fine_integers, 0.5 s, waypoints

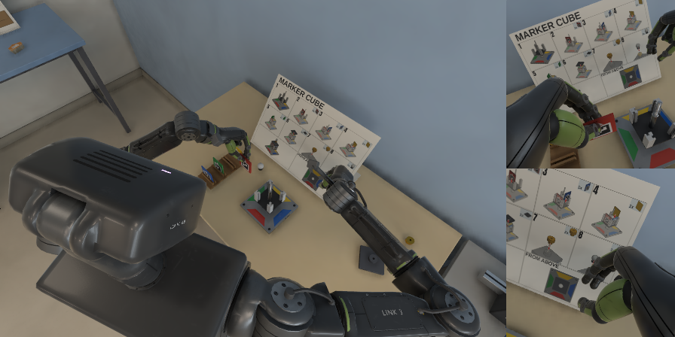R 493 -241 139, 21 33 -92, 91 -41 6, 20, tips 15 29 124, 24 64 126, 6 64 125, -10 40 66, -21 39 60. L 451 27 190, -11 -37 -92, -91 41 -6, 0, tips 15 -39 124, 24 -53 125, 7 -53 125, -10 -42 57, -22 -42 51. Base. Camera -8 -198 907, 50 21 -84, 37 -93 -1
49345,-24054,13863,-24445,-16062,-5382,1988,1506,2950,12435,2365,6429,12574,600,6448,12543,-975,4037,6635,-2139,3936,5960,45129,2734,19033,15216,-23720,3780,0,1495,-3923,12401,2353,-5321,12548,686,-5305,12512,-1025,-4166,5678,-2175,-4168,5095,0,0,0

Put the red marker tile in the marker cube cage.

49314,-24048,13843,-24451,-16067,-5381,1999,1504,2935,12438,2392,6389,12545,601,6421,12555,-979,4042,6602,-2144,3958,5974,38976,-6061,19334,15283,-23665,3815,0,1683,-5614,11753,2157,-4435,12170,583,-4508,12111,-953,-4108,5713,-2137,-4172,5066,31,37,2
